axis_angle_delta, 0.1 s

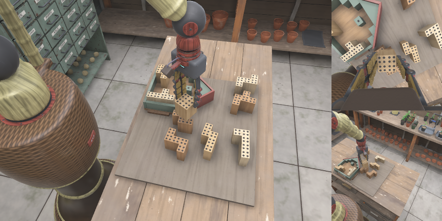R 555 102 1043, 1 -1 -100, 82 -57 1, 52. Base. Camera 605 -425 1646, -15 60 -78, 98 16 -6

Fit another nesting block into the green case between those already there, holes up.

position: -4.7 4.6 -0.3; rotation: 0.07 0.08 0.99 10.3; gripper: 4.3
base: 0.0 0.0 0.0
